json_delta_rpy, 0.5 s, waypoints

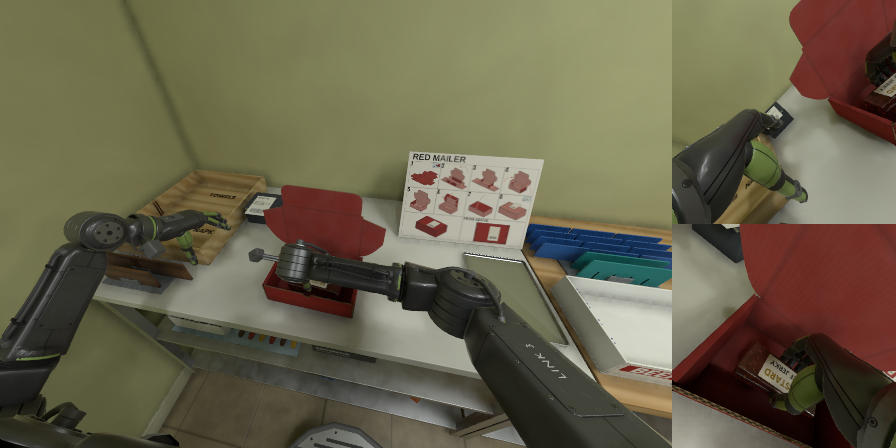R 465 154 44, 0 0 -100, 100 -6 0, 47, tips 14 14 124, 21 76 126, 4 76 125, -12 75 122, -27 72 109. L 450 419 152, 25 -8 -97, -92 29 -26, 96, tips 15 12 123, 21 -104 125, 4 -106 126, -13 -106 121, -28 -103 103. Base. Camera 103 18 580, 74 14 -66, 18 -98 0

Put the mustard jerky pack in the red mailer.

{"right": {"position": {"x": 0.0, "y": -0.4, "z": -5.9}, "rotation": {"roll": -0.1, "pitch": 0.4, "yaw": 0.1}, "grip": 0.57, "thumb": {"thumb_x": -0.2, "thumb_y": -5.3, "thumb_z": 0.0}, "index": {"index_x": 0.1, "index_y": 4.6, "index_z": -0.1}, "middle": {"middle_x": -0.1, "middle_y": 4.5, "middle_z": -0.2}, "ring": {"ring_x": -0.1, "ring_y": 5.4, "ring_z": 0.2}, "little": {"little_x": 0.0, "little_y": 5.0, "little_z": 0.0}}, "left": {"position": {"x": 1.1, "y": 0.5, "z": -0.6}, "thumb": {"thumb_x": 0.1, "thumb_y": -0.8, "thumb_z": 0.6}, "index": {"index_x": 0.0, "index_y": -1.4, "index_z": -0.2}, "middle": {"middle_x": 0.0, "middle_y": -0.2, "middle_z": 0.0}, "ring": {"ring_x": 0.1, "ring_y": 0.4, "ring_z": 0.2}, "little": {"little_x": -0.3, "little_y": -2.1, "little_z": -0.5}}, "base": {"forward": 0.1, "left": 0.0, "turn_left": 0.0}}
